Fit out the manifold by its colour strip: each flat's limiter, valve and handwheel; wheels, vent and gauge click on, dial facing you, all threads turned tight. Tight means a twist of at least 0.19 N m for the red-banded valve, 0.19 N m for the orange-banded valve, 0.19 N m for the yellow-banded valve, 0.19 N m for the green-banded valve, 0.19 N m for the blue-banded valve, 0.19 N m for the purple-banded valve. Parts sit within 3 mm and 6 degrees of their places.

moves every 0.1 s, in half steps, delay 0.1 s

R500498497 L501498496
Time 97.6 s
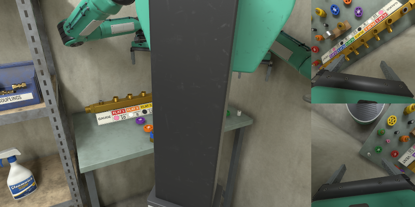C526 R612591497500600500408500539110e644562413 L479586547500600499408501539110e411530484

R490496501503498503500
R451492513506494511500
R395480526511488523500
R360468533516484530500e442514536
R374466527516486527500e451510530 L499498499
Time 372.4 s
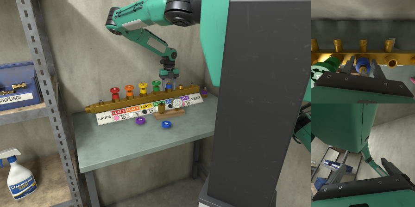C526 R577565418425440527558460571110e600583313 L516627554500600499595500532052e458521501

L500498497500398500500e501498501
L501498499500398500500
L501496499500398500500
L501498496500400500500
L501498496500400500500
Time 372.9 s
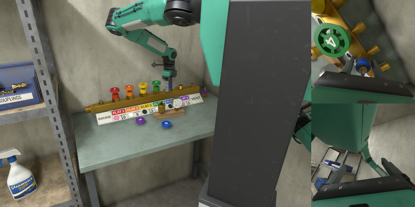C526 R577565418425440527558460571110e600583313 L516627554500600499529501596052e457522501

L500496497500398500500
L500496497500396500500e501498501
L500498497501398501500
L501498499501398501500
L503498497500398500500
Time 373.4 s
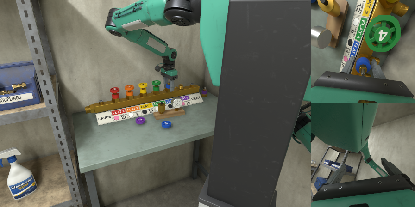C526 R577565418425440527558460571110e600583313 L516627554500600500439500579052e457522501

L501496499500398500500
L500496497500398500500e500500500
L500498497500398500500
L500498497500398500500
L500498497500398500500
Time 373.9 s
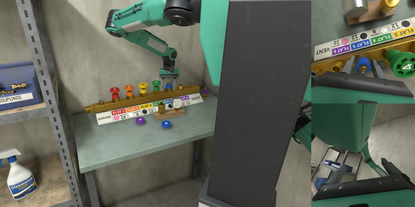C526 R577565418425440527558460571110e600583313 L516627554500600499400500496052e457523500

L500498497501402499500
L501496499503432500500e501500501
L501496496500472500500
L503496497
hold
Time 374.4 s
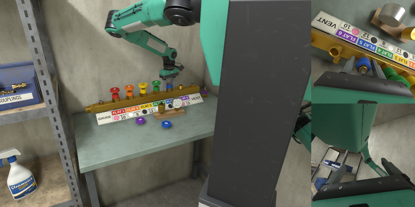C526 R577565418425440527558460571110e600583313 L516627554500600499420500441052e457524500

L500498497501502501476
L500498497
L500498497500500500500
hold
L500498497500502500500
L500498497500534500500
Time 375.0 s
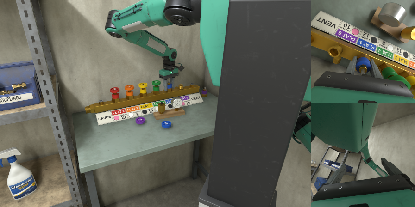C526 R577565418425440527558460571110e600583313 L516627554500600499419500441038e457524500

L500498497500576500500
L500498497500598500500
L500498497500602500500e503492506
L500498497500602500500
L500498497500604500500
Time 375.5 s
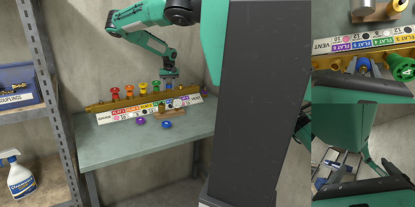C526 R577565418425440527558460571110e600583313 L516627554500600500400500502038e457523500

L500498497500604500500
L500498497500602500500
L500498497500602500500
L500498497499604501500e506494506
L500498497499604501500
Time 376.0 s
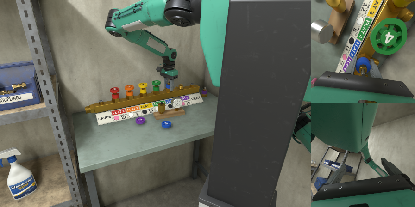C526 R577565418425440527558460571110e600583313 L516627554500600500444500583038e457523500

L500498497500604500500
L500498497500602500500
L500498497500604500500
L500498497500604500500
L500498497500602500500e506496506
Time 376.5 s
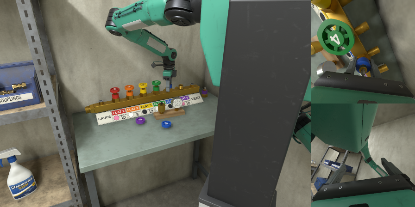C526 R577565418425440527558460571110e600583313 L516627554500600499537500593038e457522501

L500498497500602500500
L500498497500602500500
L500498497501590501500
L500498497501574501500
L500498497500554500500
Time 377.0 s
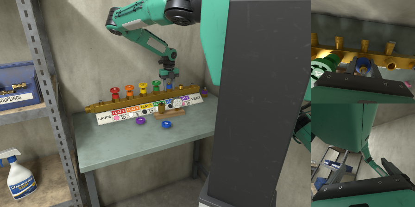C526 R577565418425440527558460571110e600582313 L516627554500600499594500534038e457522501

L500498497500538500500
L500498497501522501500e503494506
hold
L500498497500504500500
hold
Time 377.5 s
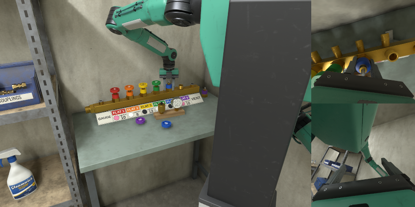C526 R577565418425440527558460571110e600583313 L516627554500600499600500497038e458521502

hold
L500498497500502500532
hold
hold
L503496497
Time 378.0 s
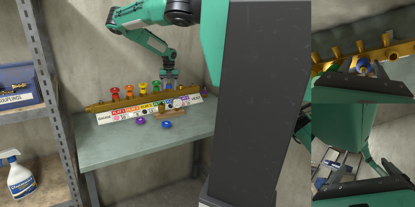C526 R577565418425440527558460571110e600583313 L515627554500600499600500496070e458521502

hold
L503482497
L501464499
L500440497501498501500
L500426494501494501500
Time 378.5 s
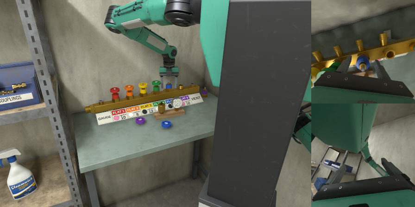C526 R577565418425440527558460571110e600583313 L516624554500600499600500496070e457520501

L499422482500484500500
L497428466500472500500
L496446445500466500500
L496464431500464500500
L494482421499464499500
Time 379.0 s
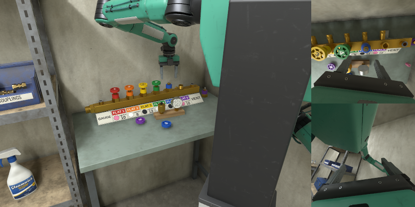C526 R577565418425440527558460571110e600583313 L515605545500600500598500518070e448513495

L494494418499464499500
L493504417500464500500
L494510418499466501500
L495516419499466501500
L494522421500466500500
